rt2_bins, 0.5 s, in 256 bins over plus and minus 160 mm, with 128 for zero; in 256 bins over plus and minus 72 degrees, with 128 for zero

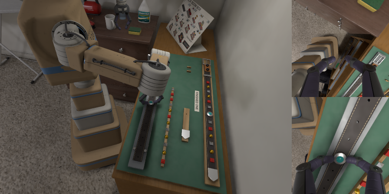R 337 -285 30, 0 0 -100, 99 -13 0, 26, tips 0 -22 129, 0 20 130. L 308 236 213, 0 0 -100, 100 1 0, 25, tips 0 21 146, 0 -20 147. Base. Camera 102 -813 757, 23 61 -76, 95 -31 4

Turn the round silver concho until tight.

0 129 129 129 128 128 184 189 128 119 131 128 141 132 128 128 128 128 128 128 205 128 128 128 128 128 128 128 128 128
